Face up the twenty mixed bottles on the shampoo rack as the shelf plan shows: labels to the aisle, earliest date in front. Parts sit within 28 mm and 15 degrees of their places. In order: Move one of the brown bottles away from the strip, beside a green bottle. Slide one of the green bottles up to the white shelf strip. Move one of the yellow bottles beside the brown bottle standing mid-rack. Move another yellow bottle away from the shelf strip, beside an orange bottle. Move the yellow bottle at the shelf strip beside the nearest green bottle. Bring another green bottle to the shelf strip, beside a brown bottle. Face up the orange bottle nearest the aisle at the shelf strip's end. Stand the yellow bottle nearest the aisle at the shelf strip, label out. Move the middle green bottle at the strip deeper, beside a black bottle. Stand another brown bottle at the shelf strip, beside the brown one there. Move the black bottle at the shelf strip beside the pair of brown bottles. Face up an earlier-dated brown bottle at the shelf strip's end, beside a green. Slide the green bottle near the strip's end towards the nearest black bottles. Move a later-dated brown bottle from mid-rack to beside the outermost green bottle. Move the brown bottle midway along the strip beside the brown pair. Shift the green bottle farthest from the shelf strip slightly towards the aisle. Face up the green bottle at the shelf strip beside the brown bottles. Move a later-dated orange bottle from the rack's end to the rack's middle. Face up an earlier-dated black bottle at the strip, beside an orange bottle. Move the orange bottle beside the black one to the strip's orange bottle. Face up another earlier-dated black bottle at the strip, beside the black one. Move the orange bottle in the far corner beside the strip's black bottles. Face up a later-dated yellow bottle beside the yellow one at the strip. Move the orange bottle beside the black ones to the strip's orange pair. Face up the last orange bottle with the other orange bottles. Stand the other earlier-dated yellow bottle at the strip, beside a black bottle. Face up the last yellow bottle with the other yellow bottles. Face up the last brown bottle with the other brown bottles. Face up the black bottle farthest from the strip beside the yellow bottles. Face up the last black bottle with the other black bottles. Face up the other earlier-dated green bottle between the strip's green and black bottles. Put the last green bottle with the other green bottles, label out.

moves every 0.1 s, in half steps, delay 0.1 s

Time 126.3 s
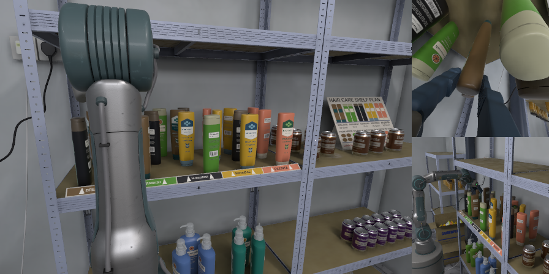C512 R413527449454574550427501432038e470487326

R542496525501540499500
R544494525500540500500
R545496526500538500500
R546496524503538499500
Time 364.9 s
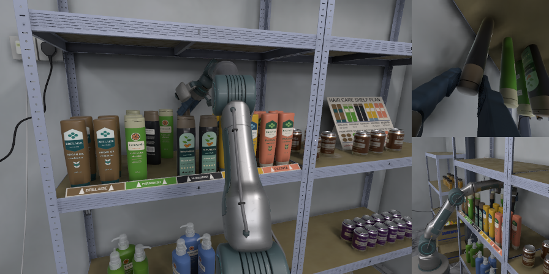C512 R472530510440573533452501412039e518504397

R500472496
R500484496
hold
hold
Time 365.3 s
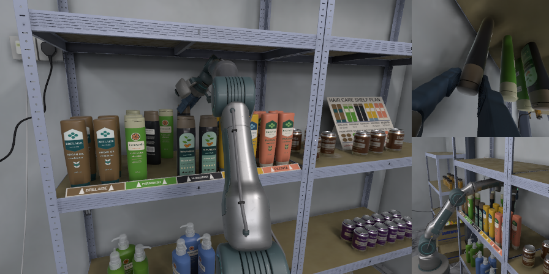C512 R473527510440573533452501412039e518505398

hold
R503496492502508499500
R506496486502518499500
R508494477502526499500
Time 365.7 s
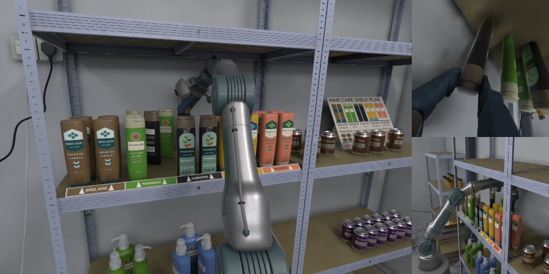C512 R473527510442573537447501415039e518502393

R509494476502532499500
R511496476500536500500
R512496476500536500500
R512496477499536498500
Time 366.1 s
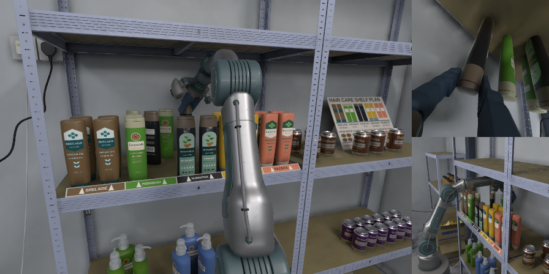C512 R475527505453573551428502431039e518495380

R510496476499538499500
R511496475500538500500
R512496471500538500500
R512494470500538500500
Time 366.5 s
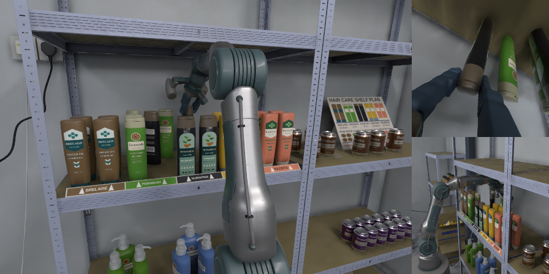C512 R478527500469573561411501454039e517491369

R511496472500538500500
R511496472500538500500
R509496471500538500500
R509496471500538500500
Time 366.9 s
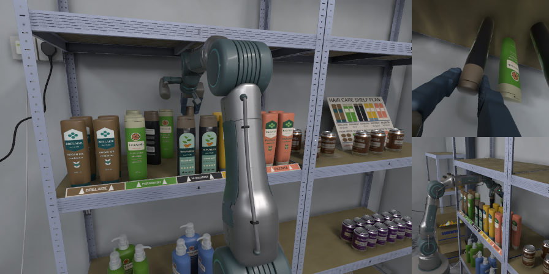C512 R480527495488573567402502480039e516489361

R511494472500538500500
R512496474500538500500
R512496475500538500500
R513496476500538500500
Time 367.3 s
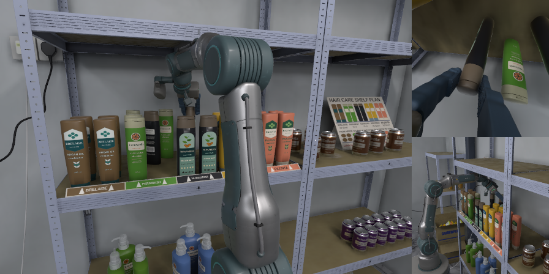C512 R482527490507573568400502508039e515489359

R513496475502538500500
R513496476502538500500
R514496479500538500500
R513496480500538500500
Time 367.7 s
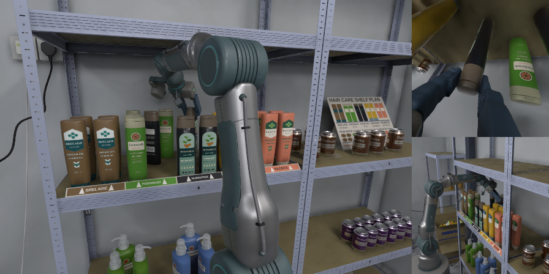C512 R484527485525573564406501535039e512490361

R512498481500538500500
R513498479500538500500
R513496478500538500500
R513496476500538500500
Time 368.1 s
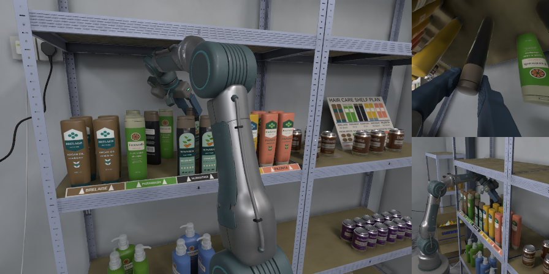C512 R487527481541573554420501560039e508491365

R514496475500538500500
R515498477500538500500
R516496476501538499500
R516496474501538499500
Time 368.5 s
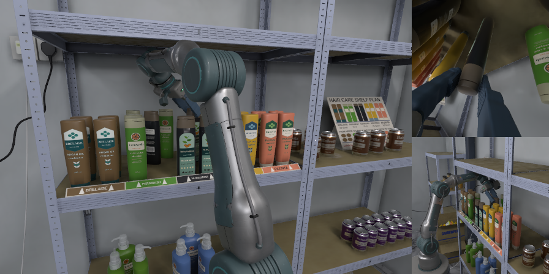C512 R490527477555573541439501580039e504494371

R515496474500538500500
R514498476498536499500
R515498479498532499500
R512496481500526500500
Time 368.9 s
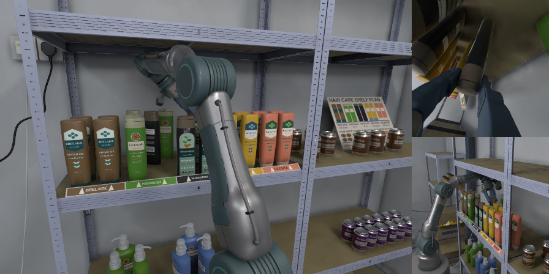C512 R492527472564573525462501593039e500496376

R509496484500520500500
hold
R503498497500504500500
hold
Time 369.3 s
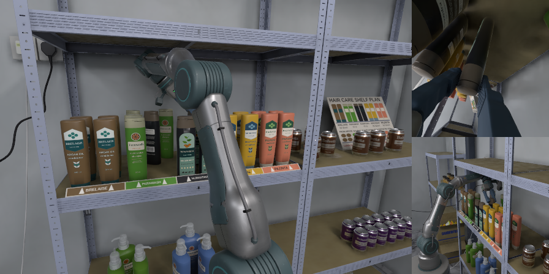C512 R493527470566573519471501596039e499497378

hold
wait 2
R505496497
hold
R504496499
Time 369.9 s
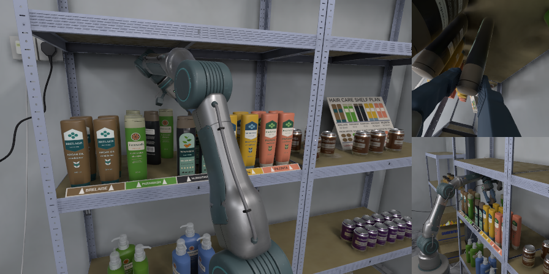C512 R494527470565573519471501596039e500497378

R503496499
hold
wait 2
R504496499 B500501500
R506496500 B500502500
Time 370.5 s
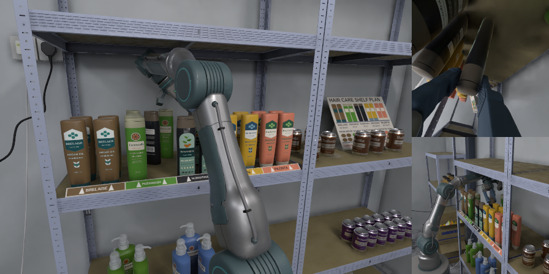C512 R494527471565573519471501596039e500497378

R509496499 B500503500
R511496499 B500505500
R513496500 B500506500
R512496502 B500507500
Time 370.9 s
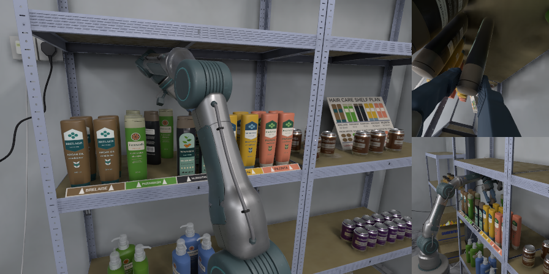C512 R495527471565573519471501596039e499497378

R516496503 B500508500
R520496504 B500509500
R520496502 B499510500
R522496503 B499511500
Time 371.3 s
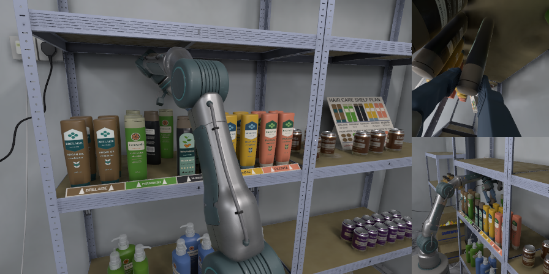C512 R494527471565573519471501596039e497497377

R524496504 B500512500
R525496506 B500513500
R527496509 B500514500
R530494506 B500515500
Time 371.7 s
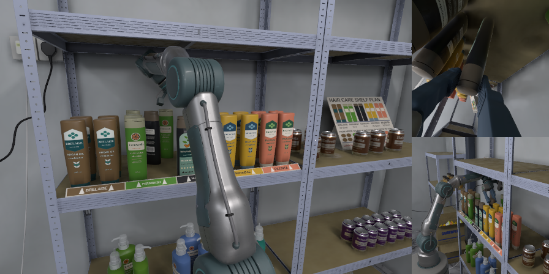C512 R495527471565573519471501596039e493496375

R530496505 B499515500
R530496505 B499516500
R532496506 B500517500
R531496508 B500517500
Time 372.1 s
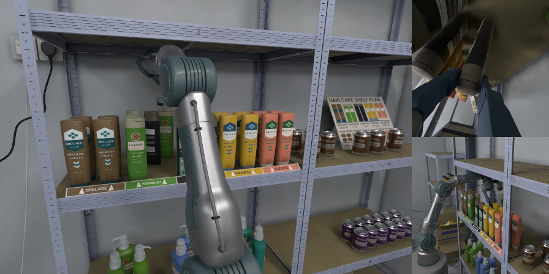C512 R495527471565573519471501596039e489496373

R532498510 B500517500
R535496507 B499517500
R534496507 B499517500
R534494507 B500518500
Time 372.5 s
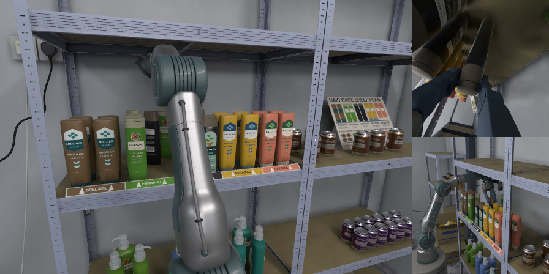C512 R495527471565573519471501596039e485496371

R533494509 B500518500
R533496509 B500518500
R534496507 B499517500
R534496507 B499517499
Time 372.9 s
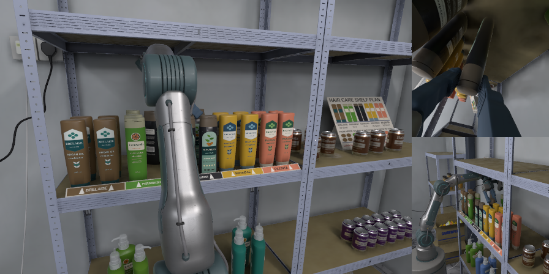C512 R495527471565573519471501596039e480495369

R531496508 B500517499
R531496508 B500517500
R529496507 B500516500
R530494505 B499515500
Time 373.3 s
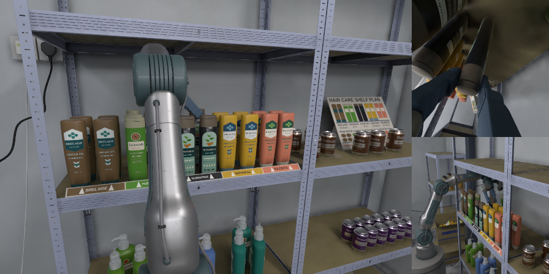C512 R495527471565573519471501596039e475496368

R528494505 B499515500
R525496506 B500514500
R523496506 B500513500
R525498506 B500512500
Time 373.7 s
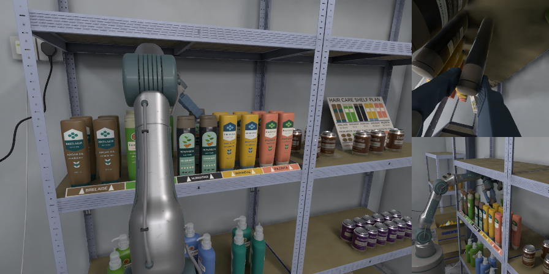C512 R495527471565573519471501596039e471496367

R522496503 B500512500
R520496502 B500511500
R516496503 B499510500
R516496503 B499509500
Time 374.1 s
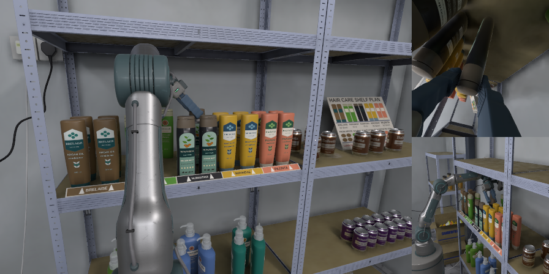C512 R495527471565573519471501596039e468496366

R515496501 B500508500
R512496502 B500506500
R508496501 B500505500
R507496498 B500504500
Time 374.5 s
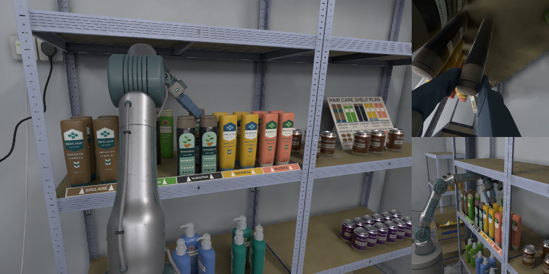C512 R495527471565573519471501596039e466496366

R505494497 B500503500
hold
hold
hold
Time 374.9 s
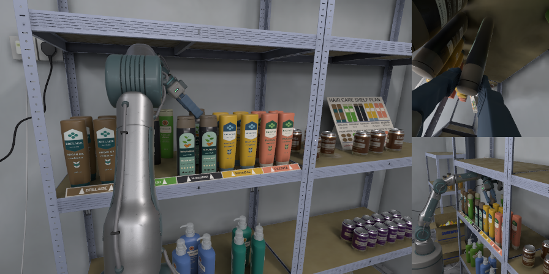C512 R495527471565573519471501596039e466496366

R511496485
R523496476
R525498475
R516504484
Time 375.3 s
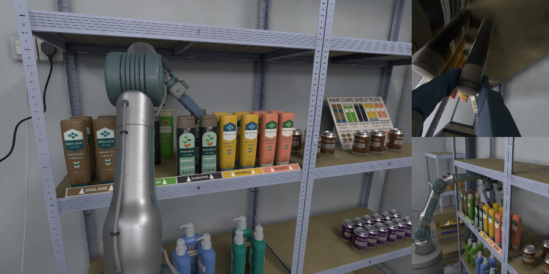C512 R498527468566573519471501596039e467494362

R506510494
R501510496
R499506497
R497504495
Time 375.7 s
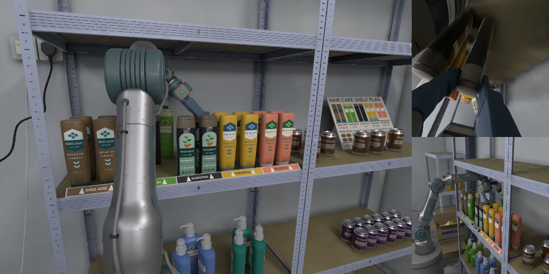C512 R500530467566573519471501596039e468494361

R497502495
R499498497
hold
hold
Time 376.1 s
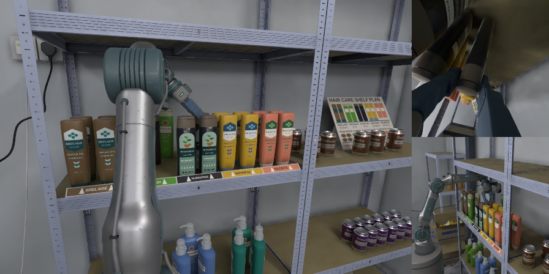C512 R499530467566573519471501596039e467494361

hold
R499500497502500501514
R499500502500500500507
hold
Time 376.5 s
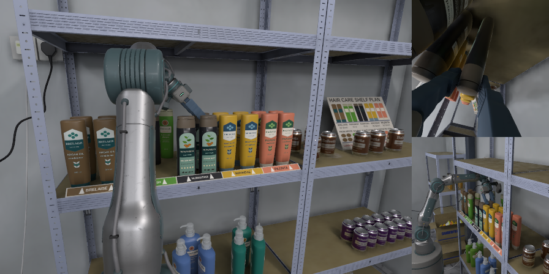C512 R499531467566573519471501596048e467494362

hold
R499496496
hold
hold
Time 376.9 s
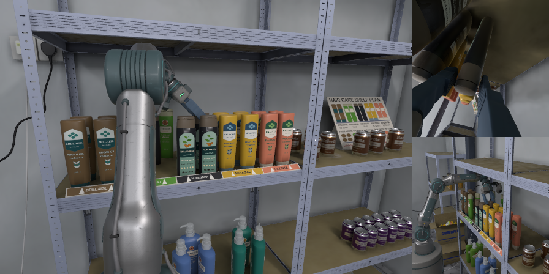C512 R499531467566573519471501596046e467494362

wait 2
R499498497
R497498497
hold
R497496495
hold
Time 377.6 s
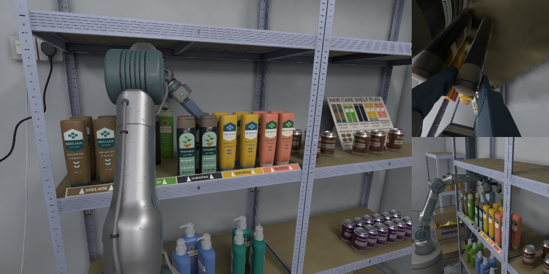C512 R499531467566573519471501596046e467494362

hold
R487480496504500495500
R471462491506500487500
R463450486506500481500
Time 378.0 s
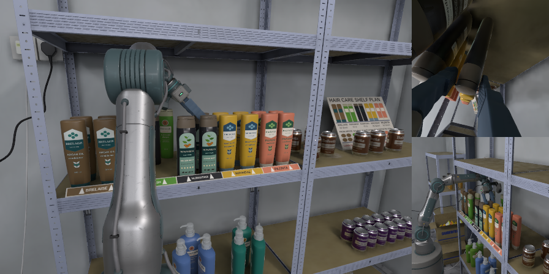C512 R497528467567571520471500596046e466494361

R461450486506498481500
R460452487506496481500
R463456486506490483507
R464472488504480489500
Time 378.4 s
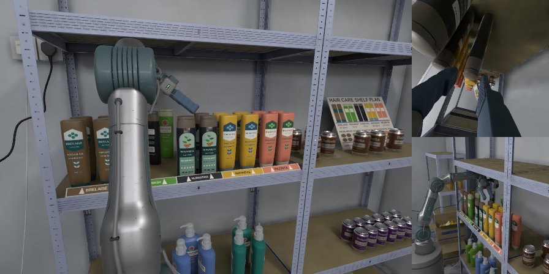C512 R489518465576560525469500595046e463493357

R470486489504470495500
R472494488503464499500
R474496490500462500500
R473498492499460502500
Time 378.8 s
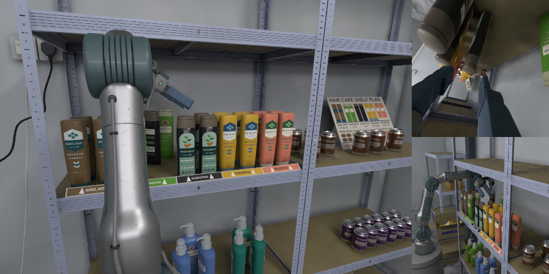C512 R482516463571556542449500586053e465489344

R474500492499460502500
R476498489499460502500
R477498490500460503500
R478496491501460501500
